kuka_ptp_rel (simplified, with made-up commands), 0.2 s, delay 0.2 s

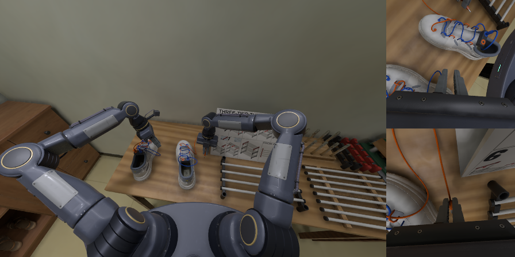R joints 13 60 42 91 -51 71 67, 452 -74 867, -23 5 -97, -26 -96 1, 7. L joints 53 54 81 100 -47 81 -25, 430 181 985, -15 -39 -91, -88 -37 30, 13. Torso joints 526. Base. Head 0 49. Camera 52 1 1537, 66 0 -75, 0 -100 0

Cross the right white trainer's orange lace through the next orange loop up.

R: PTP_REL {A1 -1.15, A2 -2.51, A3 -0.72, A4 0.98, A5 1.57, A6 -2.02, A7 7.82}
R: GRIP(0.0)
